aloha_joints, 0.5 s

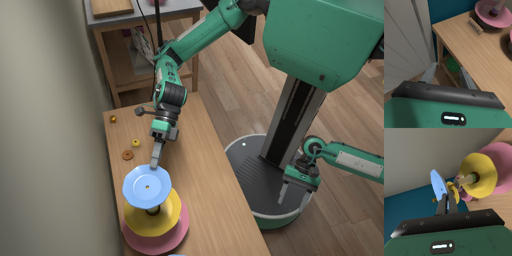R joints 34 37 -35 113 30 -59 -66, 682 -176 325, 80 34 -50, -45 -21 -87, 5. L joints 23 45 -73 130 -12 -91 -91, 436 195 120, 70 17 -70, 23 -97 -1, 59. Torso joints 744. Base. Camera 956 170 1051, -48 -37 -79, -62 79 1
[0.402, 0.780, -1.277, 2.263, -0.206, -1.592, -1.596, 0.54, 0.600, 0.649, -0.614, 1.979, 0.515, -1.032, -1.146, 0.04, 0.744, 0.000, 0.000, 0.000]

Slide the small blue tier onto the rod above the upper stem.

[0.402, 0.780, -1.276, 2.263, -0.206, -1.591, -1.596, 0.54, 0.592, 0.649, -0.617, 1.973, 0.508, -1.018, -1.146, 0.00, 0.744, 0.000, 0.000, 0.000]
